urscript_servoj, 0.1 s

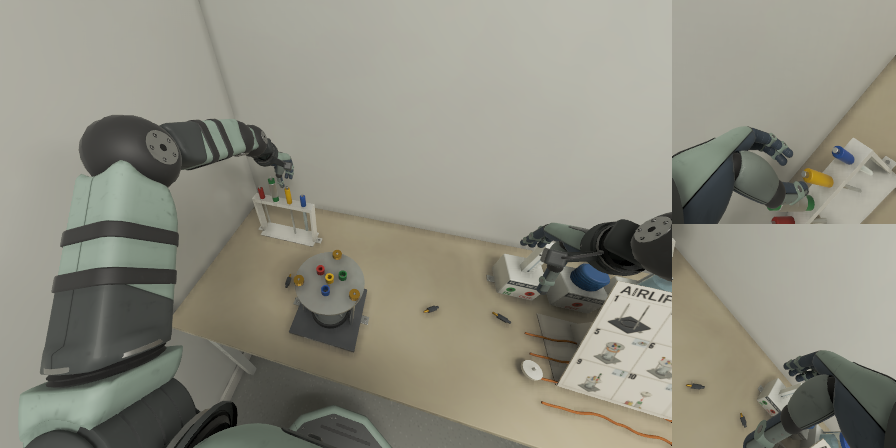R joints 168 44 31 127 52 -7 -20, 455 -248 361, 1 0 -100, 100 0 1, 81, tips 13 -10 103, 18 89 104, 3 90 105, -11 90 102. L joints 128 22 6 68 7 -23 -25, 672 339 266, 0 1 -100, -100 1 0, 32, tips 12 -17 105, 20 -62 106, 5 -61 105, -8 -34 56. Torso joints 744. Base. Camera 131 22 717, 65 19 -73, 28 -96 0
servoj([2.9374, 0.7634, 0.5446, 2.2079, 0.8995, -0.1301, -0.3409]) # right
rq_move(0) # right
set_thumb([0.013, -0.010, 0.103]) # right
set_index([0.018, 0.089, 0.104]) # right
set_middle([0.003, 0.090, 0.105]) # right
set_ring([-0.011, 0.090, 0.102]) # right
servoj([2.2373, 0.3780, 0.1097, 1.1822, 0.1260, -0.4022, -0.4390]) # left
rq_move(153) # left
set_thumb([0.012, -0.017, 0.105]) # left
set_index([0.020, -0.062, 0.106]) # left
set_middle([0.005, -0.061, 0.105]) # left
set_ring([-0.008, -0.034, 0.056]) # left
set_torso([0.744])
set_base([0.000, 0.000, 0.0000])

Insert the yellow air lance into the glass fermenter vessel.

servoj([2.9366, 0.7626, 0.5449, 2.2072, 0.8992, -0.1302, -0.3408]) # right
servoj([2.2214, 0.3845, 0.1098, 1.2000, 0.1178, -0.3704, -0.4408]) # left
set_thumb([0.013, -0.016, 0.105]) # left
set_base([0.000, 0.000, -0.0001])
